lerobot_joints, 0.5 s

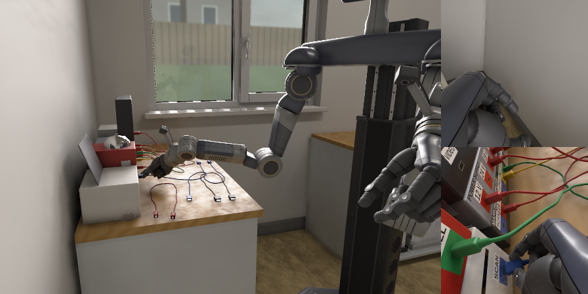R joints 50 23 -22 78 -34 -61 134, 488 -611 807, 74 -42 -52, -60 -77 -23, 0, tips 4 47 118, 16 68 127, 7 45 62, -10 42 56, -22 42 51. L joints -1 27 20 121 4 -91 47, 524 266 996, 56 -47 -68, -65 -76 -1, 18, tips 15 -24 124, 15 -71 125, 6 -43 74, -10 -40 66, -21 -39 60. Torso joints 522. Base. Camera 934 438 1175, -60 -76 -23, -79 62 0
{"right_j1.pos": 49.9, "right_j2.pos": 23.3, "right_j3.pos": -21.6, "right_j4.pos": 77.8, "right_j5.pos": -34.1, "right_j6.pos": -60.8, "right_j7.pos": 133.9, "right_grip.pos": 0, "right_thumb_x.pos": 3.6, "right_thumb_y.pos": 46.5, "right_thumb_z.pos": 118.5, "right_index_x.pos": 15.8, "right_index_y.pos": 68.0, "right_index_z.pos": 127.0, "right_middle_x.pos": 6.7, "right_middle_y.pos": 45.4, "right_middle_z.pos": 62.3, "right_ring_x.pos": -9.9, "right_ring_y.pos": 42.5, "right_ring_z.pos": 55.8, "right_little_x.pos": -21.9, "right_little_y.pos": 41.7, "right_little_z.pos": 50.9, "left_j1.pos": -0.9, "left_j2.pos": 27.0, "left_j3.pos": 19.9, "left_j4.pos": 121.3, "left_j5.pos": 4.4, "left_j6.pos": -91.0, "left_j7.pos": 46.8, "left_grip.pos": 19, "left_thumb_x.pos": 15.1, "left_thumb_y.pos": -23.6, "left_thumb_z.pos": 124.0, "left_index_x.pos": 14.9, "left_index_y.pos": -70.6, "left_index_z.pos": 125.2, "left_middle_x.pos": 6.4, "left_middle_y.pos": -43.4, "left_middle_z.pos": 74.2, "left_ring_x.pos": -9.6, "left_ring_y.pos": -40.1, "left_ring_z.pos": 65.9, "left_little_x.pos": -21.0, "left_little_y.pos": -39.4, "left_little_z.pos": 59.8, "t1.pos": 522.2, "forward.pos": 0.0, "left.pos": 0.0, "turn_left.pos": 0.0}

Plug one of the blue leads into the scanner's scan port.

{"right_j1.pos": 48.8, "right_j2.pos": 25.2, "right_j3.pos": -21.6, "right_j4.pos": 75.2, "right_j5.pos": -33.1, "right_j6.pos": -59.8, "right_j7.pos": 135.1, "right_grip.pos": 0, "right_thumb_x.pos": 18.6, "right_thumb_y.pos": 70.2, "right_thumb_z.pos": 105.9, "right_index_x.pos": 24.3, "right_index_y.pos": 19.5, "right_index_z.pos": 102.2, "right_middle_x.pos": 6.7, "right_middle_y.pos": 45.4, "right_middle_z.pos": 62.2, "right_ring_x.pos": -10.0, "right_ring_y.pos": 42.0, "right_ring_z.pos": 55.9, "right_little_x.pos": -21.5, "right_little_y.pos": 41.7, "right_little_z.pos": 50.9, "left_j1.pos": -1.0, "left_j2.pos": 27.1, "left_j3.pos": 19.8, "left_j4.pos": 121.0, "left_j5.pos": 4.3, "left_j6.pos": -90.9, "left_j7.pos": 46.9, "left_grip.pos": 19, "left_thumb_x.pos": 15.0, "left_thumb_y.pos": -23.6, "left_thumb_z.pos": 124.0, "left_index_x.pos": 14.8, "left_index_y.pos": -70.9, "left_index_z.pos": 124.9, "left_middle_x.pos": 6.4, "left_middle_y.pos": -43.5, "left_middle_z.pos": 74.5, "left_ring_x.pos": -9.7, "left_ring_y.pos": -40.4, "left_ring_z.pos": 65.2, "left_little_x.pos": -20.8, "left_little_y.pos": -39.4, "left_little_z.pos": 60.0, "t1.pos": 522.1, "forward.pos": 0.0, "left.pos": 0.1, "turn_left.pos": 0.0}
